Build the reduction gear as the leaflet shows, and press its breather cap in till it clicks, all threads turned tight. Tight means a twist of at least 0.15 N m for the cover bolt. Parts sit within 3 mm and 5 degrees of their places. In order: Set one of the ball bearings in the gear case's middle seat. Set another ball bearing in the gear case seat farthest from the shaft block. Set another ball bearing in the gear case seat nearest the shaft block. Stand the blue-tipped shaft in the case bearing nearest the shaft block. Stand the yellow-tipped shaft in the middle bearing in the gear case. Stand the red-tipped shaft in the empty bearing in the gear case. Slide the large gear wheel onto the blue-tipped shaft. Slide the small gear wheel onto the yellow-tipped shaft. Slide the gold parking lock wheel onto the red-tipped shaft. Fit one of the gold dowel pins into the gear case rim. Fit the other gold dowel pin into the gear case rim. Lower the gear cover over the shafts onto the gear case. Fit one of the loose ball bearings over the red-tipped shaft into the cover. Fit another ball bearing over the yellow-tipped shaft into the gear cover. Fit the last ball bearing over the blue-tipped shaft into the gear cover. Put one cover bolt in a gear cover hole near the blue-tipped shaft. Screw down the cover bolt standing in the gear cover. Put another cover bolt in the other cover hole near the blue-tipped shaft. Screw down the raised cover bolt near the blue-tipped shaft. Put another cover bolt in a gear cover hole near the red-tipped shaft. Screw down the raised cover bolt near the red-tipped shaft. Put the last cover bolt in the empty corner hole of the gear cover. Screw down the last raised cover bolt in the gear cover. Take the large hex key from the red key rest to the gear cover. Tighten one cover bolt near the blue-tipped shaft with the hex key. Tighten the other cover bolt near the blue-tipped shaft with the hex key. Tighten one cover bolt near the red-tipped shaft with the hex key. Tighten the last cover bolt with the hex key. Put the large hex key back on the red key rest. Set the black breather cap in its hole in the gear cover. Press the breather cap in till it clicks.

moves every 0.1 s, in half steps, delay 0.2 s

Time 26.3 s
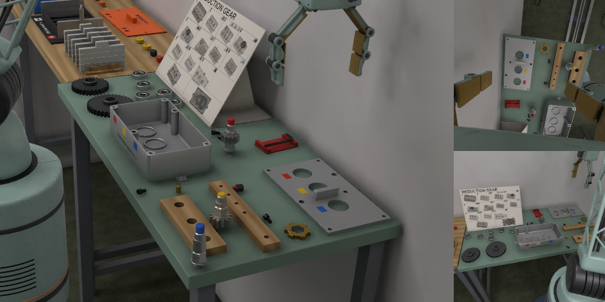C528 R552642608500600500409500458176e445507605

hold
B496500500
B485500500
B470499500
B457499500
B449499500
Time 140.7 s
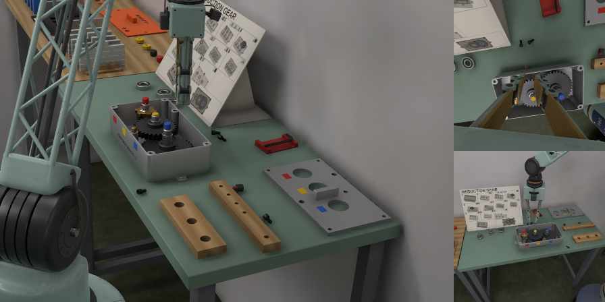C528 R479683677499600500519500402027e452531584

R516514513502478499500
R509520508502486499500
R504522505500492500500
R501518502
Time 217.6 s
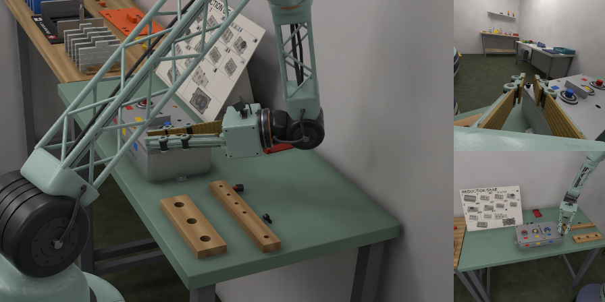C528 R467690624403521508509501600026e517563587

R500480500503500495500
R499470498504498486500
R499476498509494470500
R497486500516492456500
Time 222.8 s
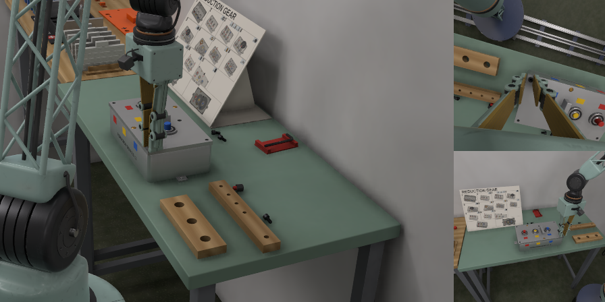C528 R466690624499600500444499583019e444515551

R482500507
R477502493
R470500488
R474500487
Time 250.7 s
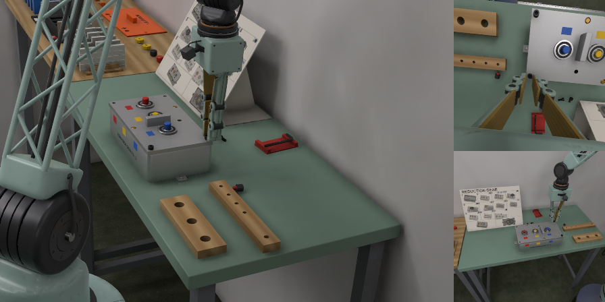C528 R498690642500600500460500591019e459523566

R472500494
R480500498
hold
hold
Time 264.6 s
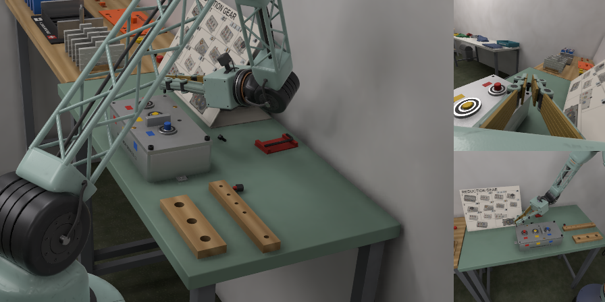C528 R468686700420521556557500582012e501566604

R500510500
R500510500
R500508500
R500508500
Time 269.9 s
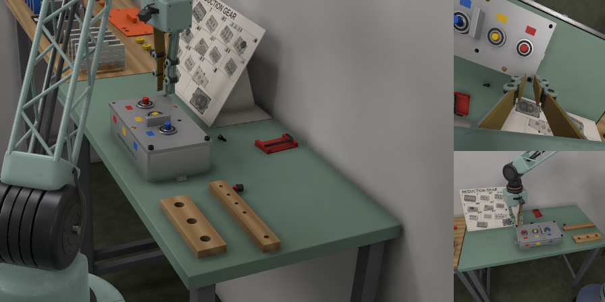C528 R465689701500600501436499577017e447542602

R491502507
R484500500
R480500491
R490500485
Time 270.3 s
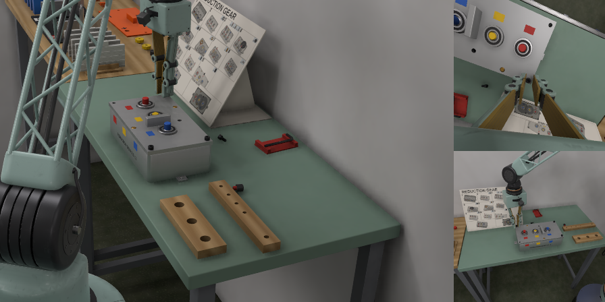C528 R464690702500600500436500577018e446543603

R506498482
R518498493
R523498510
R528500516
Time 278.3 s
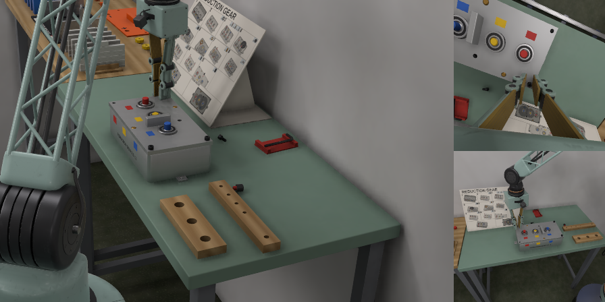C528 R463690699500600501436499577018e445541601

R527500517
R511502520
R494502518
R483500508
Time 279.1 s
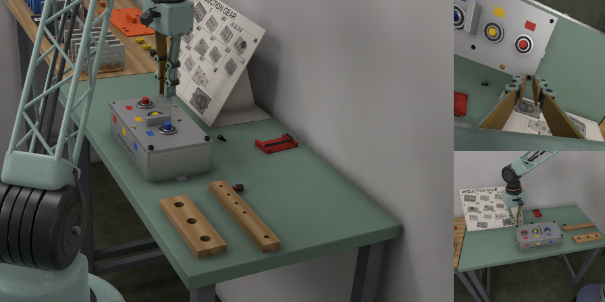C528 R465690702500600500436500577017e447544603

hold
hold
hold
R502476499500500500517
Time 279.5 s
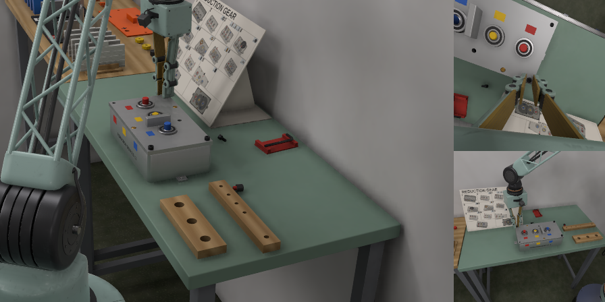C528 R465690701500600501436499577017e447543602

R508454497500504500500
R534454485500528500500
R563478473498554501500
R573506467498570501500
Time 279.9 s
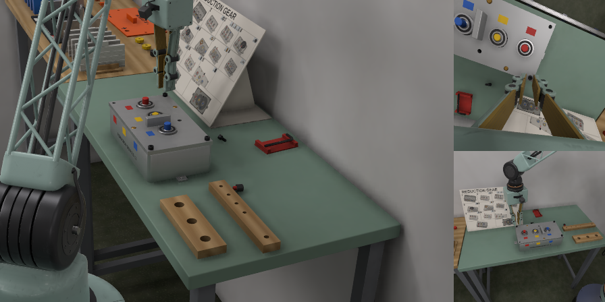C528 R468683700500600501443499582030e448540599

R570524470498576501500
R566532473499576498500
R563534473499576498500
R560536473499574498500
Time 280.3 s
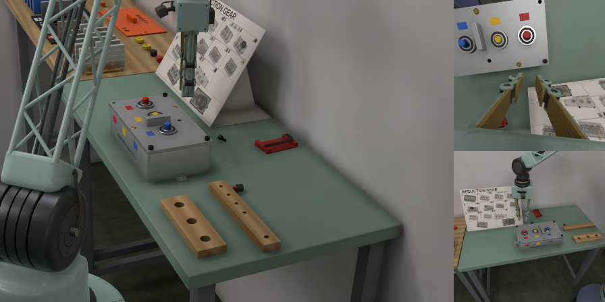C528 R482686694499600501489499599034e454540597

R563540473499572498500
R555542476499564498500
R545542479499552498500
R530540489500534497500
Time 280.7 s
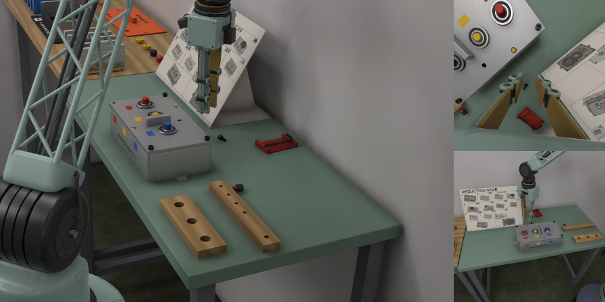C528 R497695688499600500548500588034e464543597

R515534493500518497500
R505524496500508497500
R502514499
R498506501
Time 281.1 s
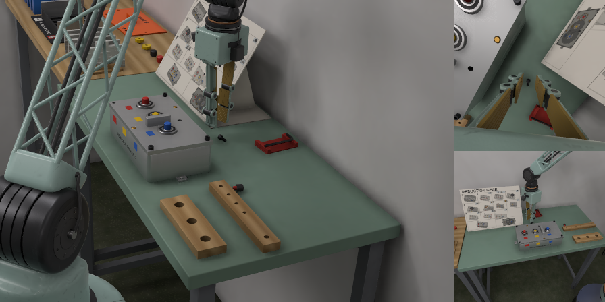C528 R501703686499600500563500578034e467545599

R498502501
hold
hold
R500516500
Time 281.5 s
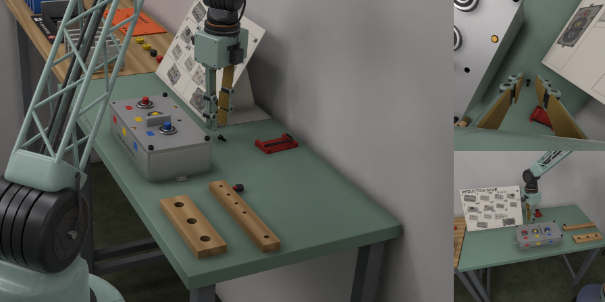C528 R501704686500600500563500577034e467545600

R502532499
R502536499
R499526498500502500500
R500516500
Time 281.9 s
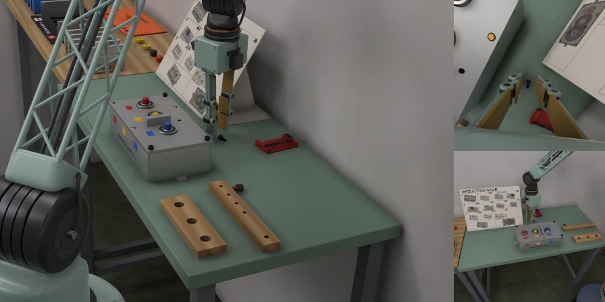C528 R501708686500600500563500577034e467547601

R500510500500500500500
R500504500
R500502500
hold
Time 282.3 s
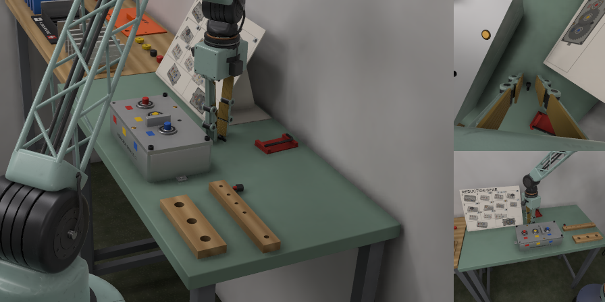C528 R501712686500600500564500577034e468549604

hold
R500500500500500500466
hold
hold
hold
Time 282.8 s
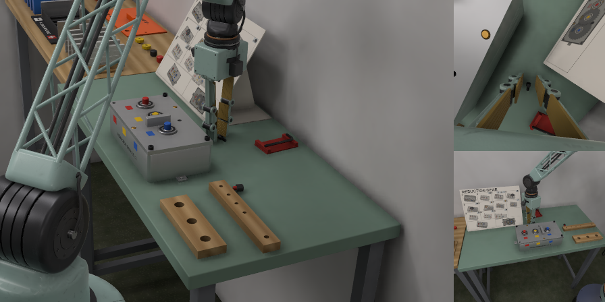C528 R501712686500600500564500577030e468549604

hold
hold
R500496500
R500474500
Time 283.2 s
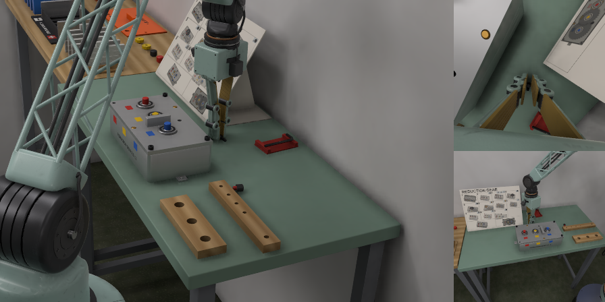C528 R501712686500600500564500577012e468549604

R500446500
R497418500500498500500
R492408499498490497500
R480414501496466488500
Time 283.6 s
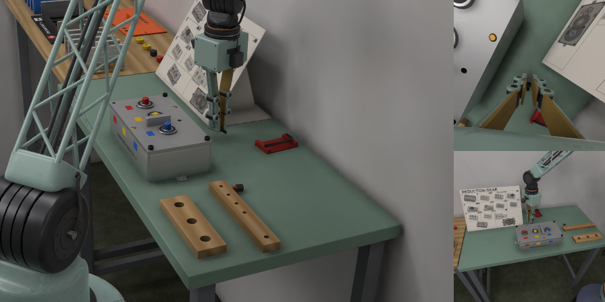C528 R501704686500600501564499577012e467546601

R470434501494442479500
R462454500490432475500
R457464501486430473500
R453474502482432474500
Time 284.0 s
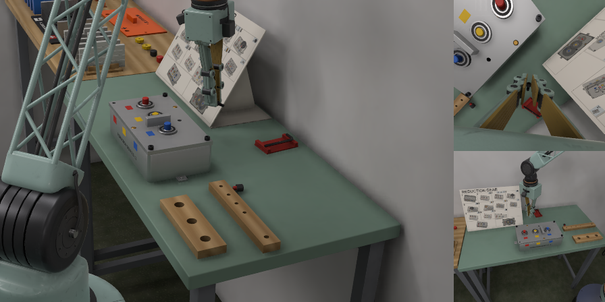C528 R495686685513599500530496595012e455536592

R451480503480432475500
R453488502477434475500
R453492499473434476500
R453494502470436478500
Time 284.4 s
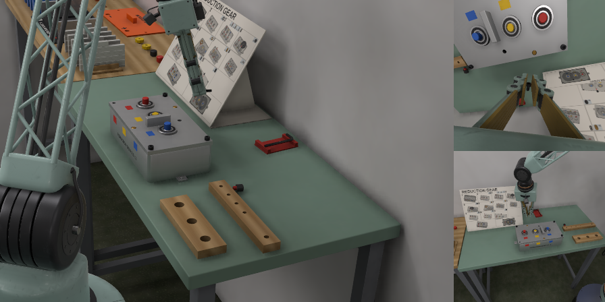C528 R485681686532595498479509597012e442534591

R454496501467438478500
R454498501464440477500
R454496501463442476500
R456496502460444478500
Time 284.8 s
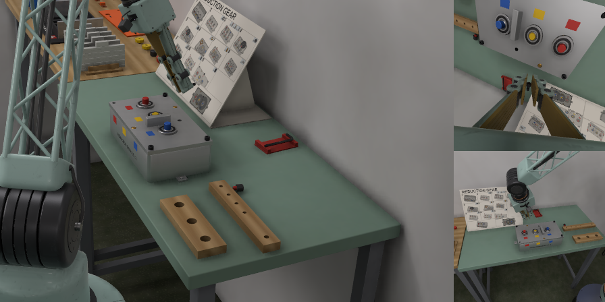C528 R476680686548588496444534575012e433535594

R456496502457444478500
R457498501454446478500
R456496499451450477500
R456496499449452477500
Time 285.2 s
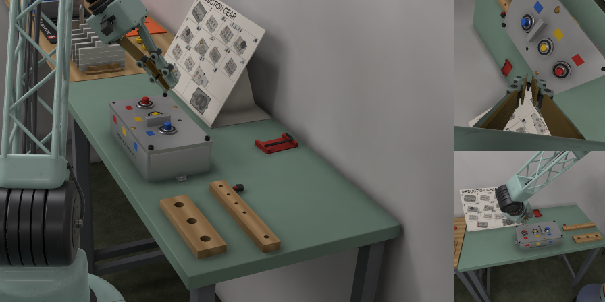C528 R465679686566575495428565524012e418540600

R457498501447454478500
R457498501444456478500
R457498501443460479500
R454498501440462479500
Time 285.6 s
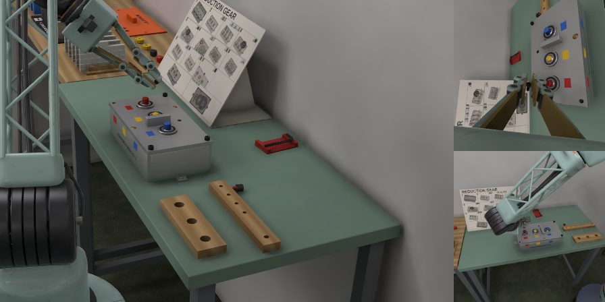C528 R455678686579561494440574470012e406546606

R453498499439464477500
R452498500437468479500
R450500501436472477500
R447504501434474478500
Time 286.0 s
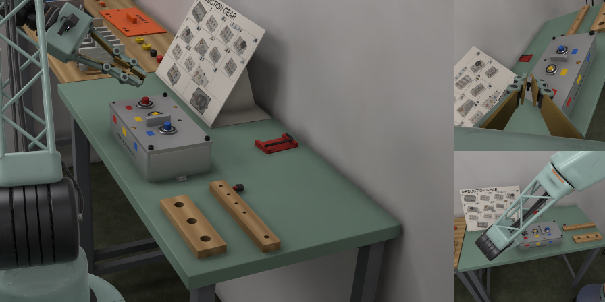C528 R445677686589545493466556425012e394555612

R446508500434476478500
R452514500441482480500
R459522500451488483500
R473530498467492488500
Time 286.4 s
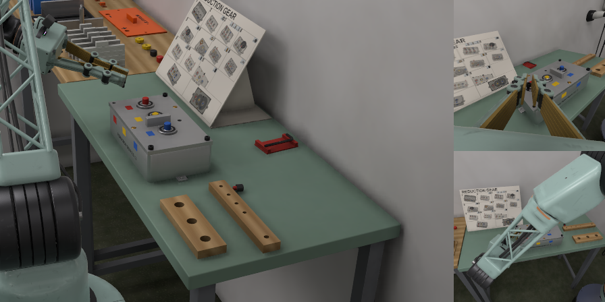C528 R433678686596528492488516402012e381567620

R489532499483496495500
R497526500
R498516501498500501500
R500508500
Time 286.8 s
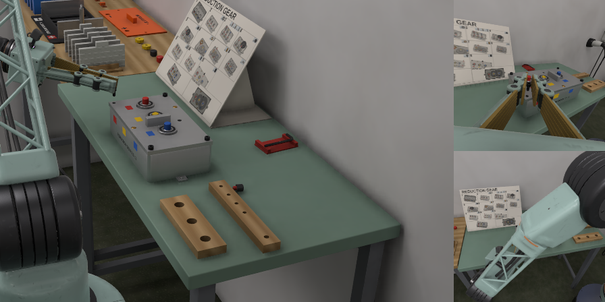C528 R429684686598520492492501400012e376575624

hold
hold
hold
hold
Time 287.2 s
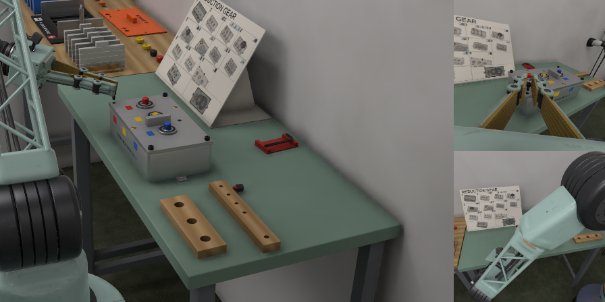C528 R429685686598521492492500400012e376576625

R502504499
R502508499
R501510502
R500508500
R500510500
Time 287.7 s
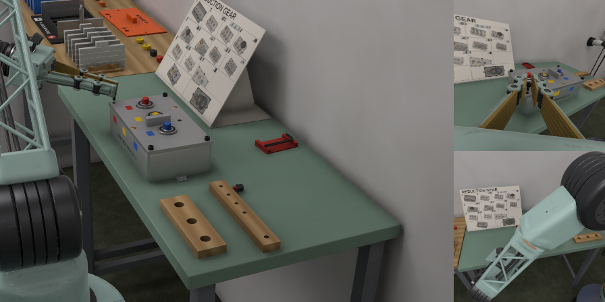C528 R430686686597521492492500400012e376576625

R500510500
R500510500
R500508500
R500506500
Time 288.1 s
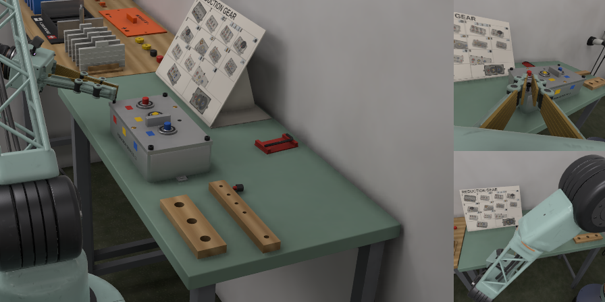C528 R430688686597521492492500400012e376578626

R500506500
hold
R500502500
hold
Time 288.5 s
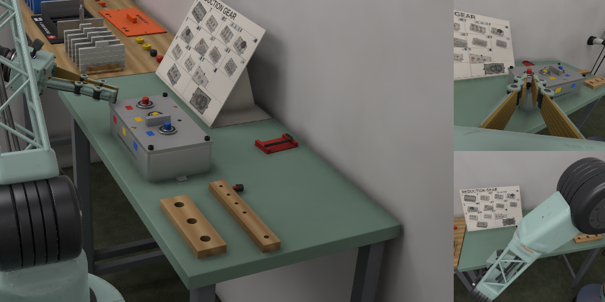C528 R430690686597521492492500400012e375579627

hold
R500500500500500500514
hold
hold
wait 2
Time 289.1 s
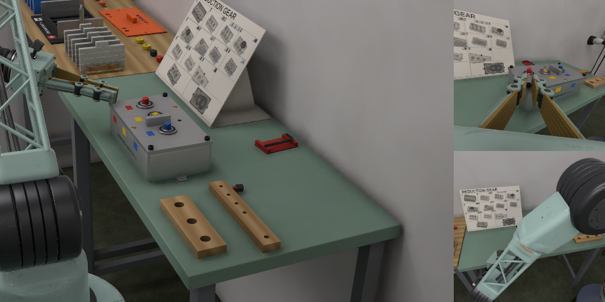C528 R430690686597521492492500400014e375579627

hold
R500496500
R500484500499500506500
R500472500501500514500
R502472499503500533500
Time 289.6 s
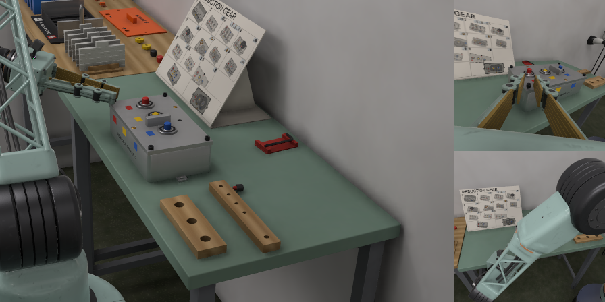C528 R430690686597521492492500400026e376577626

R503484500505500547500
R504490499505502555500
R503498500505502560500
R504498499505500560500
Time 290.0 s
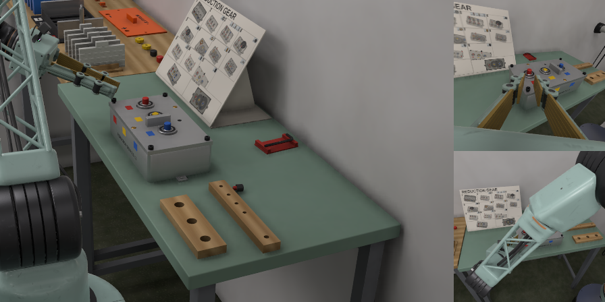C528 R430685686589545493492500400026e386559614

R504498499506500562500
R506500501506500562500
R508500501506500562500
R507502499506500562500
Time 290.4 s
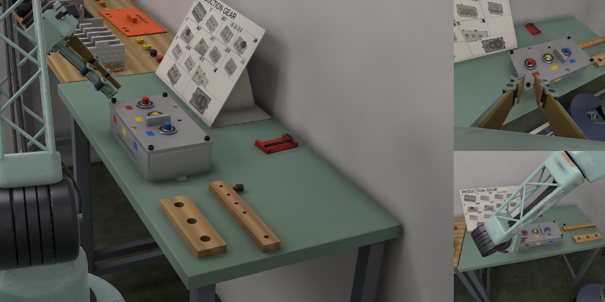C528 R431685686562578494491500400026e404542601

R507502499506500559500
R508502501505500552500
R508504501505500545500
R506504501503500536500
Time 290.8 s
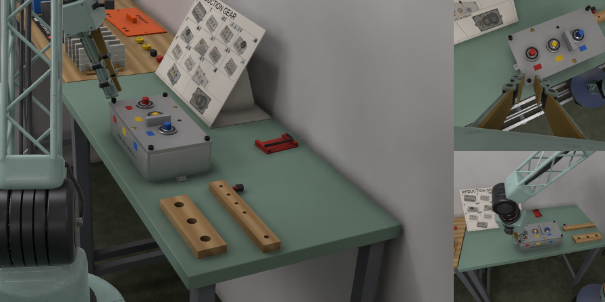C528 R432685686525597498492500400026e421534592

R504504499501500527500
R502504499501500517500
R502504499500500510500
R500502500
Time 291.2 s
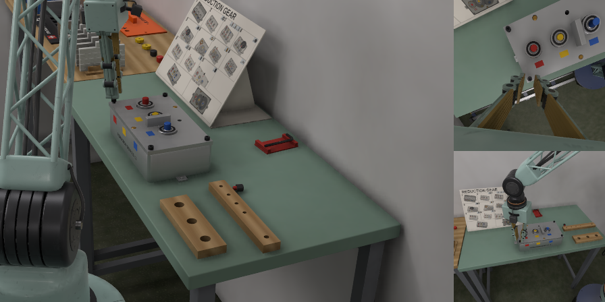C528 R433686686503600500492500400026e430533590

hold
hold
hold
R499506498500500500491
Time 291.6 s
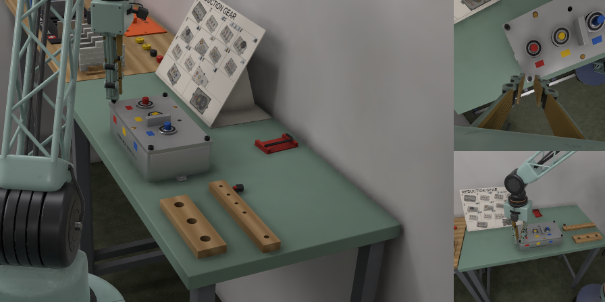C528 R433686686500600500492500400026e431533590

R499514496
R500518497
R500516497
R499508493
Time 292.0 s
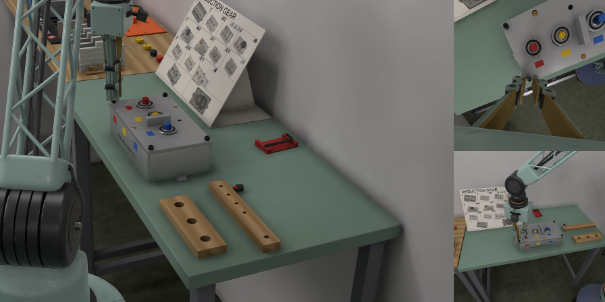C528 R433689686500600500492500400017e431533591

R501502489
R511500488
R521500491
R518500503
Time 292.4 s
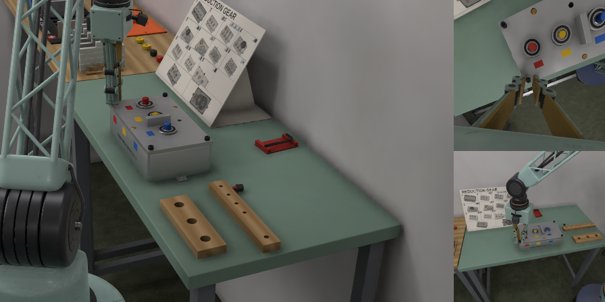C528 R433690685500600501492501400019e431533591

R508500517
R492500516
R479500509
R469500509
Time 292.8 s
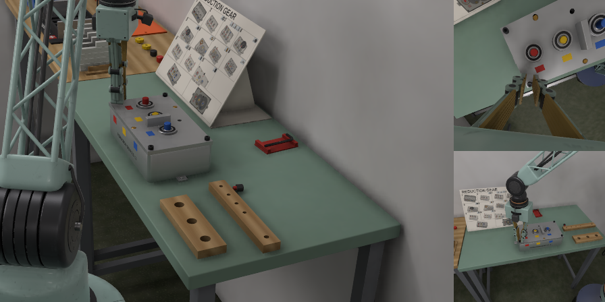C528 R436690686499600500492500400018e432534592

R471500508
R481500495
R493500482
R509500483
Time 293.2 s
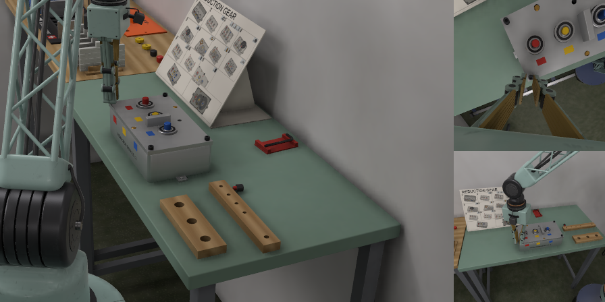C528 R431690687500600499492499400018e430535593

R523500490
R530500489
R529500492
R519500505
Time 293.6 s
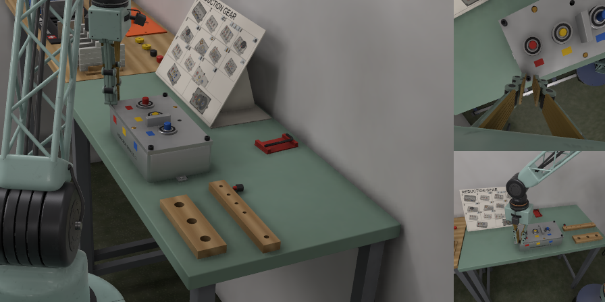C528 R433690685500600501492501400018e430533591

R507500515
R491500517
R477500510
R471500508
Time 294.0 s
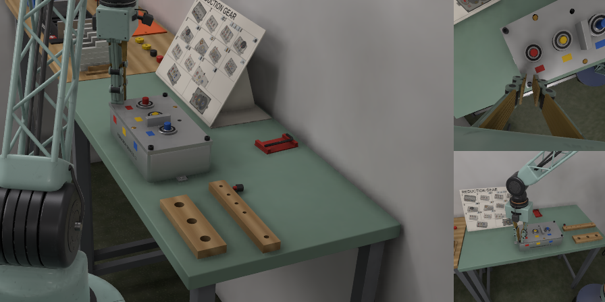C528 R436690686499600499492499400018e432534593

R472500507
R481500495
R492500483
R509500483
